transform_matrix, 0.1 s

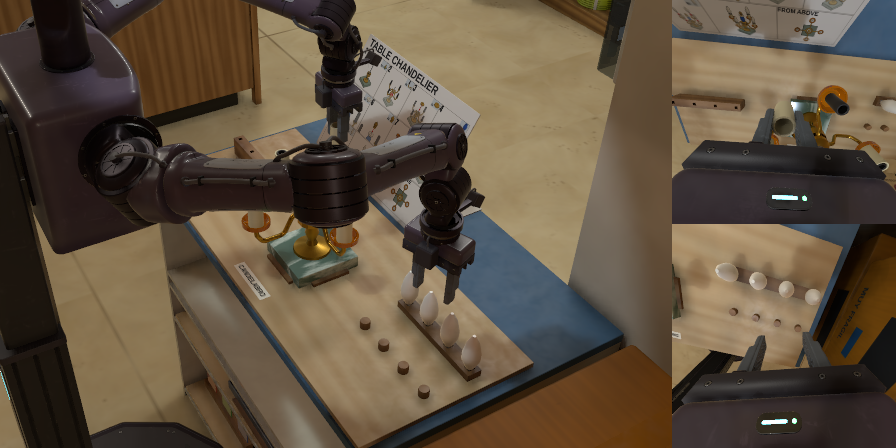R 507 -367 1007, 0 1 -100, 35 -94 -1, 52. L 587 93 1034, 0 1 -100, 1 -100 -1, 28. Base. Camera -199 -1228 2022, 40 67 -62, 86 -50 1
right matrix: 0.937 0.349 -0.003 0.507 0.349 -0.937 0.007 -0.367 0.000 -0.007 -1.000 1.007; gripper: 0.052
left matrix: 1.000 0.010 0.000 0.587 0.010 -1.000 0.007 0.093 0.000 -0.007 -1.000 1.034; gripper: 0.028
base: 0.000 0.000 0.000

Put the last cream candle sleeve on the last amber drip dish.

right matrix: 0.937 0.349 -0.003 0.507 0.349 -0.937 0.006 -0.367 0.000 -0.006 -1.000 1.006
left matrix: 1.000 0.009 0.001 0.593 0.009 -1.000 0.005 0.043 0.002 -0.005 -1.000 1.055; gripper: 0.000
